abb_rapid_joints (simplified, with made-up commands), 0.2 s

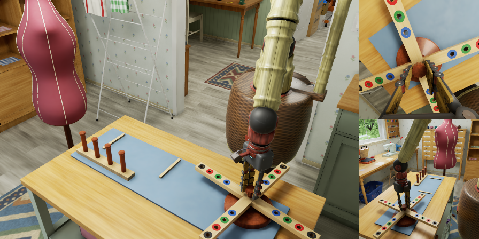R joints -13 14 48 89 2 29 -136, 525 129 106, 0 0 -100, -53 -85 -1, 34. Torso joints 387. Camera 1309 325 875, -72 -44 -54, -52 85 0
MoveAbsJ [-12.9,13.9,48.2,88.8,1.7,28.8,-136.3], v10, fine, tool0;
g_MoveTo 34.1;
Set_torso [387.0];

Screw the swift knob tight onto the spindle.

MoveAbsJ [-12.7,14.1,47.9,89.0,2.2,28.7,-107.3], v10, fine, tool0;
g_MoveTo 20.2;
